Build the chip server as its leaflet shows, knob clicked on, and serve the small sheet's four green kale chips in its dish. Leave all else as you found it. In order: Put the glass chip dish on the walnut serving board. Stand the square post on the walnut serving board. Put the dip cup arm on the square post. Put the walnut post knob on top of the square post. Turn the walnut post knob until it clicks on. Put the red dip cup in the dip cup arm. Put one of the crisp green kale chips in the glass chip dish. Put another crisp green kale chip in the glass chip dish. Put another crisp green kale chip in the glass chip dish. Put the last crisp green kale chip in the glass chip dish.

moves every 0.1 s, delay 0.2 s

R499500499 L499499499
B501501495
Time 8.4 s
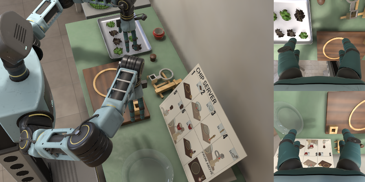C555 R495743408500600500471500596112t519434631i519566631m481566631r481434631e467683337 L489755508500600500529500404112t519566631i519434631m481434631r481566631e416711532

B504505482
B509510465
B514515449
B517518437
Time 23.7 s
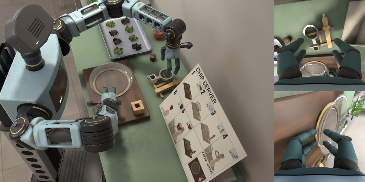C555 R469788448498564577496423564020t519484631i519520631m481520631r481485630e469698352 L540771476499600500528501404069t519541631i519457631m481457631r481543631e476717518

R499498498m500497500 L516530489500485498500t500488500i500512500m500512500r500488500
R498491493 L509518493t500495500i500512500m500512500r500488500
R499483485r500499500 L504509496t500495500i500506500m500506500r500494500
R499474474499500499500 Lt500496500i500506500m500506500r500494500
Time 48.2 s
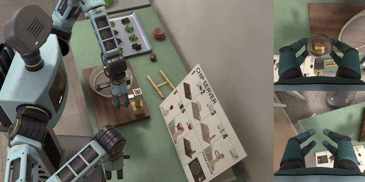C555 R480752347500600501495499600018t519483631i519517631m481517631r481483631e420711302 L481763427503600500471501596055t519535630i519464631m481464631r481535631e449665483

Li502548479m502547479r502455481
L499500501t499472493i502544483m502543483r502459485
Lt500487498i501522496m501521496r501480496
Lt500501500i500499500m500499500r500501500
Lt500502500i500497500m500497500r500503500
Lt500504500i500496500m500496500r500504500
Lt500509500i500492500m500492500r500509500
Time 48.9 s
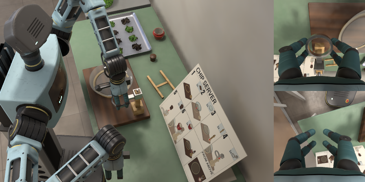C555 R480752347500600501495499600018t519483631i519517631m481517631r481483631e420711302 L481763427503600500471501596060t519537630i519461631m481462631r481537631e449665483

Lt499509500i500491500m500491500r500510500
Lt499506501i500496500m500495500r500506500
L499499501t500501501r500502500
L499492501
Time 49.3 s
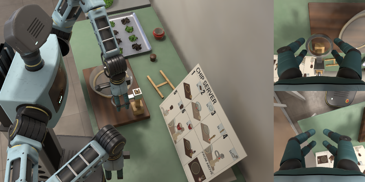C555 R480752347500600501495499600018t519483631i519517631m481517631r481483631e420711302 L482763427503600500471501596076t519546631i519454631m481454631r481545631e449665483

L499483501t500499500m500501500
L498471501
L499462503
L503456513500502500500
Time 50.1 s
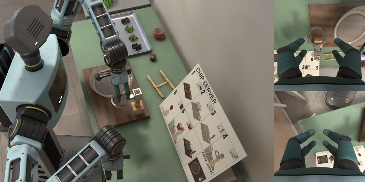C555 R480752347500600501495499600018t519483631i519517631m481517631r481483631e420711302 L484746433503600500474501597075t519545631i519454631m481455631r481546631e444663494

L533510572501511501500e525543572
L534520572501511500500e523552569
L533525572501511500500e517554562
L533530571501512500500e512557556
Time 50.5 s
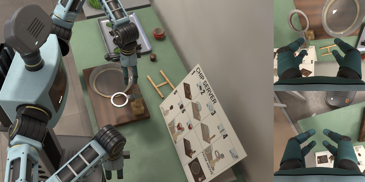C555 R480752348500600501495499600018t519483631i519517631m481517631r481483631e420711302 L494746453501600499486501599075t518545631i519454631m481455631r481546631e451674515

L532532570501512500500e507559550
L532535569501512500500e504559543
L531537569502511500500e500556536
L531539568502511500500e497549529
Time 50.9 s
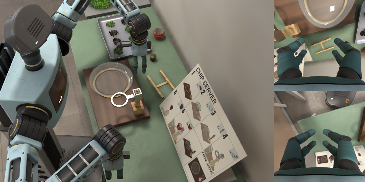C555 R480752348500600501495499600018t519483631i519517631m481517631r481483631e420711302 L504755473501600499499501600075t518545631i519454631m481455631r481546631e454692532

L530540567502511500500
L529541566501511500500e497536516
L529543565501511500500
L528543561501511500500
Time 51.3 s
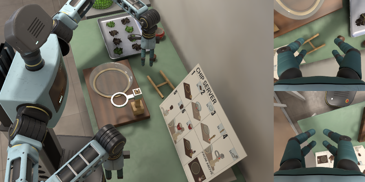C555 R480752348500600501495499600018t519483631i519517631m481517631r481483631e420711302 L514767493500600499510501599075t518545631i519454631m481455631r481546631e453705540

L525543556501510499500
L520538545501508499500
L514531533
L508522520
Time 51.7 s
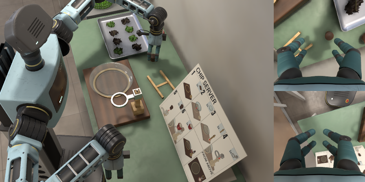C555 R480752348500600500495500600018t519483631i519517631m481517631r481483631e420711302 L522778508499600499520501598075t518545631i519454631m481455631r481546631e454711541

hold
hold
hold
hold
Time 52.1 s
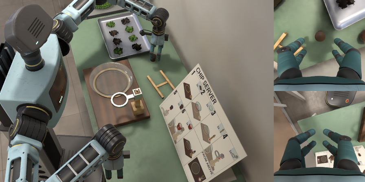C555 R480752348500600500495500600018t519483631i519517631m481517631r481483631e420711302 L525785515499600499523501597075t518545631i519454631m481455631r481546631e455714541

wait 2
L500505500t500492500i500508500m500508500r500492500
L501511500t500488500i500512500m500512500r500488500
L502518500t500488500i500512500m500512500r500488500e505509498
L501521500t500497500i500505500m500505500r500495500e506511498
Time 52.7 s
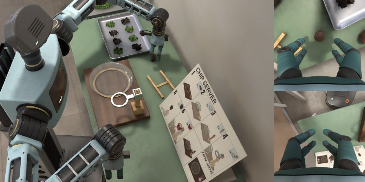C555 R480752348500600500495500600018t519483631i519517631m481517631r481483631e420711302 L525785515500600500523500597072t518544631i519455631m481456631r481544631e455714541

L500521500t500486497i500521496m500521496r500479496
R499500500 L499517500t500495499i500507499m500507499r500493499
L499512500501500499500t500483496i500524494m500524494r500476494
Lt500505501i500494501m500493501r500506501
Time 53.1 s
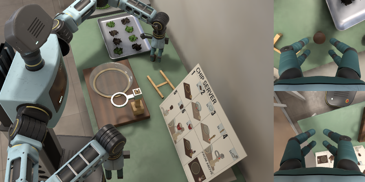C555 R480752348500600500495500600018t519483631i519517631m481517631r481483631e420711302 L526791515499600500523500597048t519532631i519468631m481468631r481532631e456717541

hold
L499501500t500508502i500489502
Li500494501
Lt500501501
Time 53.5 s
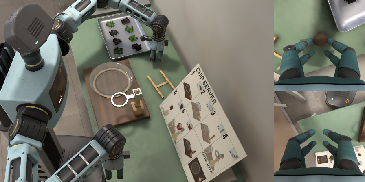C555 R480752348500600500495500600018t519483631i519517631m481517631r481483631e420711302 L526794515500600501523499597041t519530630i519472630m481473630r481527630e457718541

Lt500494500i500506500m500506500r500495500
Lt500488500i500512500m500512500r500489500
Lt500493499i500506500m500505500r500495500
Lt500491498i500513497m500513497r500487497
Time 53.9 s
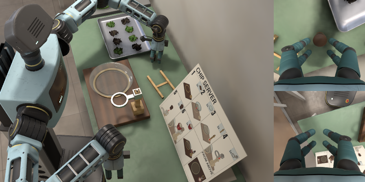C555 R480752348500600500495500600018t519483631i519517631m481517631r481483631e420711302 L526794515500600501523499597042t519529631i519471631m481471631r481528631e457718541

Lt500482493i500527489m500526489r500473489
Lt500480492i500530486m500529487r500471487
L499497500t500483494i500526489m500518492r500482492
L499489498t500483494i500527489m500509497r500491497
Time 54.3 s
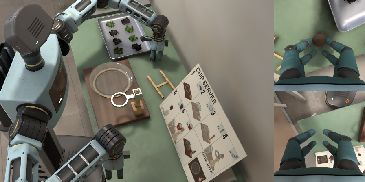C555 R480752348500600500495500600018t519483631i519517631m481517631r481483631e420711302 L526794515500600501523499597027t519521630i519478630m481494625r481506625e457718541

L498478495i500526490m500508497r500492497
L494465481t500484495
L491455466
L487449452t500485495i500524490m500506497r500494497
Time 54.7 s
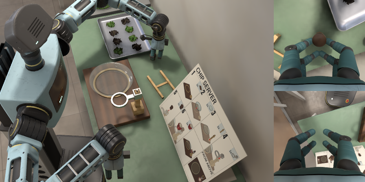C555 R480752348500600500495500600018t519483631i519517631m481517631r481483631e420711302 L526789514500600500523499597027t518521630i519478631m481494626r481506626e456717541

L485448443t500484495i500526490m500508497r500492497
L484448438t500483495i500527489m500509496r500491496
L483449435t500482494i500528488m500510495r500490495e515475481
L482451433499500501500e517473477
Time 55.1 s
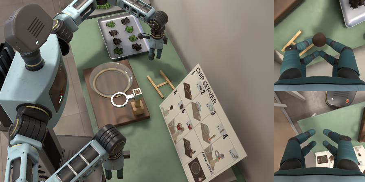C555 R480752348500600500495500600018t519483631i519517631m481517631r481483631e420711302 L522776501501600501523499597027t518521630i519478631m481494626r481506626e456713540

L481452432t500484495i500526490m500508496r500492496
L481454432t500486495i500524491m500506497r500494497
L481455431t500486496i500522492m500505498r500495498
L481457430t500487496i500521492m500504498r500496498
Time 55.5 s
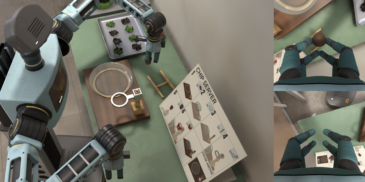C555 R480752348500600500495500600018t519483631i519517631m481517631r481483631e420711302 L517759478501600501522499597027t518521630i519478631m481494626r481506626e462703532

L481459429t500488496m500503498r500497498
L481461427i500520493m500503499e518473452
L480465426t500488497i500519493m500502499r500498499e517474447
L481473428i500520493
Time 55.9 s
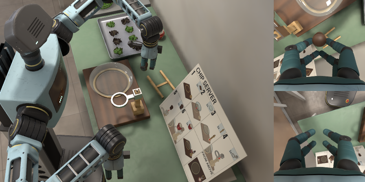C555 R480752348500600500495500600018t519483631i519517631m481517631r481483631e420711302 L512748460501600501523499597027t518521630i519478631m481493626r481506626e466698524

L482483433
L485497449i500519493
L490508465
L494511482t500490497i500517495m500501500r500499500
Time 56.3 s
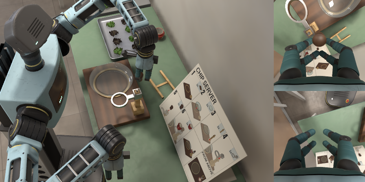C555 R480752347500600500495500600018t519483631i519517631m481517631r481483631e420711302 L506740436500600501523499597027t518522631i519478631m481493626r481506626e471690505

Lm500500499r500501500
Li500516495m500499500
Lt500491497
hold
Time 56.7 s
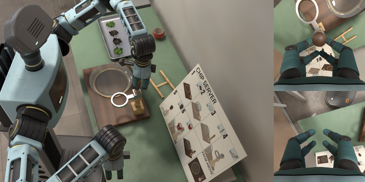C555 R480752347500600500495499600018t519483631i519517631m481517631r481483631e420711302 L505743432500600500523500597028t518522631i519478631m481493627r481507627e473690502

Lt500490497i500517494m500501500r500499500
Lt500489497i500519493m500503499r500497499
Lt500488496i500520492m500504498r500496498
hold
Li500519493m500502499r500498499
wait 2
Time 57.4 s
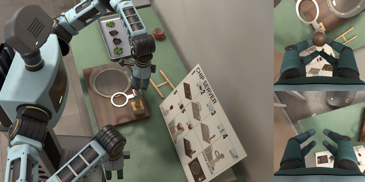C555 R480752347500600501495499600018t519483631i519517631m481517631r481483631e420711302 L504743432500600500523500597027t518522631i519478631m481493626r481507626e473690502

L499505501
L500510501
L500514501501500500500
L500514501
L499513501
L499511501500500500500
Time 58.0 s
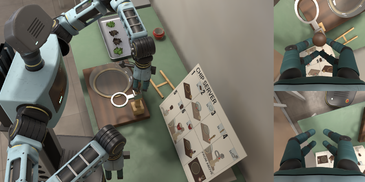C555 R480752347500600501495499600018t519483631i519517631m481517631r481483631e420711302 L505746432500600501523499597027t518522631i519478631m481493626r481507626e473691502

L499510501
L499509502
L499509502
L499509501
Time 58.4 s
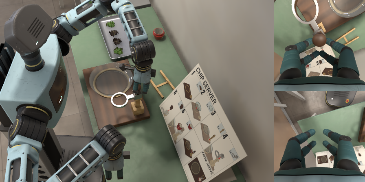C555 R480752347500600501495499600018t519483631i519517631m481517631r481483631e420711302 L505750432500600501523499597027t518522631i519478631m481493626r481507626e474692502

L499509501i500520493m500503499r500497499
Lt500486496i500522492m500505498r500495498
L499504501t500484495i500525490m500508496r500492496
L499500501i500526490m500509496r500491496
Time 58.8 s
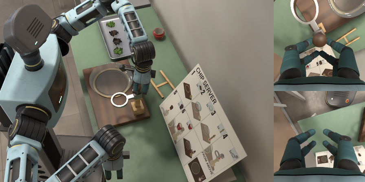C555 R480752347500600501495499600018t519483631i519517631m481517631r481483631e420711302 L505751432500600501523499597027t518522630i519478630m481493626r481507626e474693502

L499496501
L499494501i500525490m500508496r500492496
hold
L498495501
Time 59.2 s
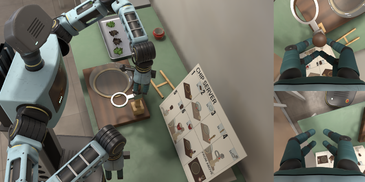C555 R480752347500600501495499600018t519483631i519517631m481517631r481483631e420711302 L505750432500600501523499597027t518521630i519479630m481494626r481506626e474693502

Lt500485496i500524491m500506497r500494497
Li500523491
Lm500505497
Lt500486496i500522492m500504498r500496498
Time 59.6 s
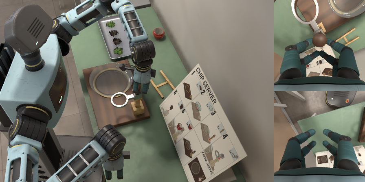C555 R480752347500600501495499600018t519483631i519517631m481517631r481483631e420711302 L505749432500600501523499597027t518522631i519479631m481494626r481506626e474692502

Lt500488496i500519493m500502499r500498499
L499500501t500489497i500518494m500501500r500499500
Lt500490497i500517494m500501500r500501500
Lm500501500
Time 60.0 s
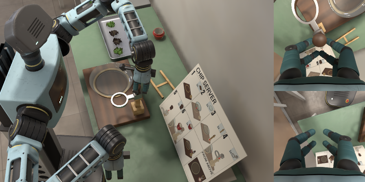C555 R480752347500600501495499600018t519483631i519517631m481517631r481483631e420711302 L505749432500600501523499597027t518522631i519478631m481493626r481506626e474692502

Li500516495m500500499
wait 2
Lt500495499i500509498m500501500
Lt500501500i500501500
Lt500502500i500498500m500498501r500502500
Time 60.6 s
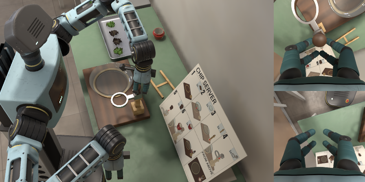C555 R480752347500600501495499600018t519483631i519517631m481517631r481483631e420711302 L505749431500600501523499597027t518522631i519478631m481492626r481507626e474692502

Lt500504500i500496500m500496501r500505501
Lt500506500i500494500m500487502r500512502
L499500502t500505500m500485503r500514503
Lt500501500i500499500m500486503r500513503
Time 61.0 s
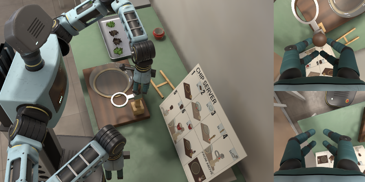C555 R480752347500600501495499600018t519483631i519517631m481517631r481483631e420711302 L505749431500600501523499597034t518525631i519475631m481490627r481510627e474692502

Lr500510503
L498496501i500501500m500494502
L498490501
L497484501
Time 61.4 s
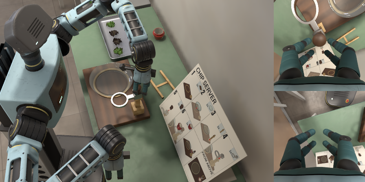C555 R480752347500600501495499600018t519483631i519517631m481517631r481483631e420711302 L505750432500600501523499597039t518528631i519472631m481477630r481523630e474692502

L497482501r500501500
L497484501r500501500
hold
hold
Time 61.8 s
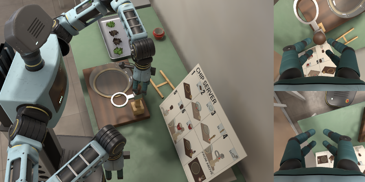C555 R480752347500600501495499600018t519483631i519517631m481517631r481483631e420711302 L504745432500600501522499597038t518527631i519473631m481474631r481526631e473691502

hold
hold
hold
Lt500495500i500505500m500505500r500495500
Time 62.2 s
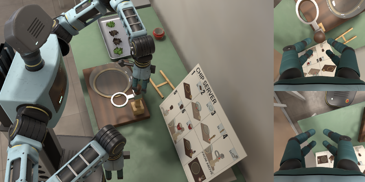C555 R480752347500600501495499600018t519483631i519517631m481517631r481483631e420711302 L504744432500600501523499597038t518527631i519473631m481474631r481527631e473690502

hold
Lt500495500i500505500m500505500r500495500
Lt500495500i500505500m500505500r500495500
Lt500495500i500505500m500505500r500495500
Lt500495500i500505500m500505500r500495500
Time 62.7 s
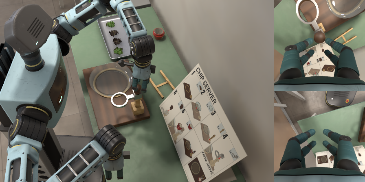C555 R480752347500600501495499600018t519483631i519517631m481517631r481483631e420711302 L504744432500600501523499597027t518521631i519478631m481479631r481521631e473690502

Lt500495500i500505500m500505500r500495500
Lt500495500i500505500m500505500r500495500
Lt500495500i500505500m500505500r500495500
Lt500495500i500505500m500505500r500495500
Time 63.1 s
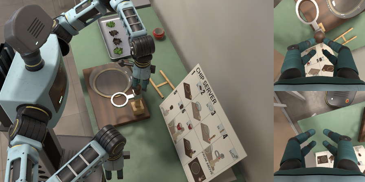C555 R480752347500600501495499600018t519483631i519517631m481517631r481483631e420711302 L504744432500600501523499597015t518515631i519484631m481484631r481516631e473690502

Lt500495500i500505500m500505500r500495500
Lt500495500i500505500m500505500r500495500
Lt500495500i500505500m500505500r500495500
Lt500495500i500505500m500505500r500495500
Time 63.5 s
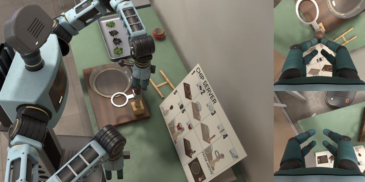C555 R480752347500600501495499600018t519483631i519517631m481517631r481483631e420711302 L504744432500600501523499597004t518509631i519489631m481490631r481510631e473690502

L499502501i500505500m500505500r500495500
L499507501t500492497i500512495m500512495r500489495
L499510501t500488494i500518491m500517491r500483491
L499512501t500495498i500507497m500507497r500493497
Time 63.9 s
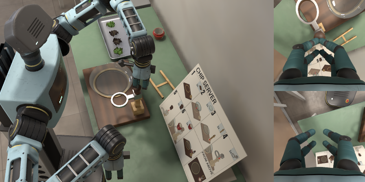C555 R480752347500600501495499600018t519483631i519517631m481517631r481483631e420711302 L504744432500600501523499597000t518505632i519493632m481494632r481507632e473691502

L499513502t500492496i500513494m500513494r500488494
L500516502t501481489i500528482m500528482r500472482
L500516502t501472480i500540467m500540466r500461467
Li500540466m500540465r500460465
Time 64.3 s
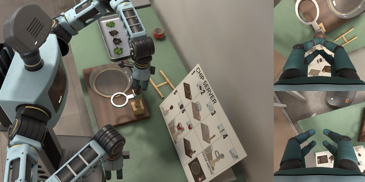C555 R480752347500600501495499600018t519483631i519517631m481517631r481483631e420711302 L504745431500600500522500597000t518504630i519494631m481495631r481506631e473691502

hold
Lr500461466
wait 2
L500509502
L500503502
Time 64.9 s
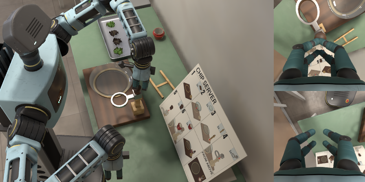C555 R480752347500600501495499600018t519483631i519517631m481517631r481483631e420711302 L504745431499600500522500597000t518504629i519495630m481496631r481505631e474692502

L500497502
L500493502
L499492501
Lt500473481
hold
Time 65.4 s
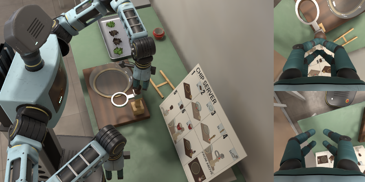C555 R481752347500600501495499600018t519483631i519517631m481517631r481483631e420711302 L504745432499600501523500597000t519503629i519494630m481496631r481505631e473691502

L498498501
hold
hold
hold
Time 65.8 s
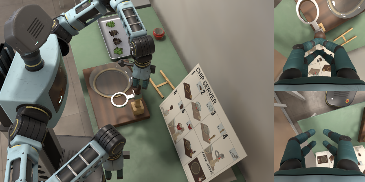C555 R480752347500600501495499600018t519483631i519517631m481517631r481483631e420711302 L504743431500600501523499597000t519503629i519494630m481496631r481505631e473691501

Lt500476484i500536471m500536469r500464470
Lt500488491i500524483m500524482r500477482
Lt500511500i500496498m500495497r500505497
Lt500528501i500474501m500473500r500526500
Lt500528502i500471502m500471501r500528501
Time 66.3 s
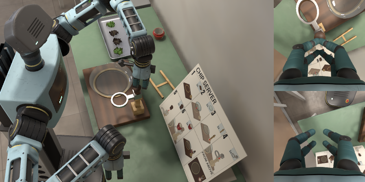C555 R480752347500600501495499600018t519483631i519517631m481517631r481483631e420711302 L504743431500600501523499597000t518505629i519495630m481495630r481505630e473690502

Lm500476502r500524502
Lt500508500i500488500r500512500
Lt500501500i500496500m500496500r500504500
L499501501m500499500
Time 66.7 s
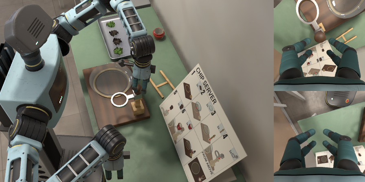C555 R480752347500600501495499600018t519483631i519517631m481517631r481483631e420711302 L504743432500600501523499597049t518533631i519468631m481468631r481532631e473690502

L499504501i500501500
L499508501t500499500m500501500r500499500
L499512502
L499514502
L499514502t500499500i500501500m500501500r500499500
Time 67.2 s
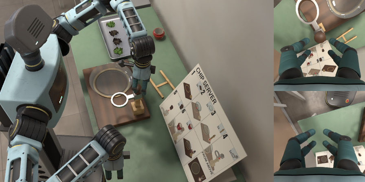C555 R480752347500600501495499600018t519483631i519517631m481517631r481483631e420711302 L504745431500600501523499597048t518532631i519468631m481468631r481533631e473691502

L499513501
L499509501
hold
hold
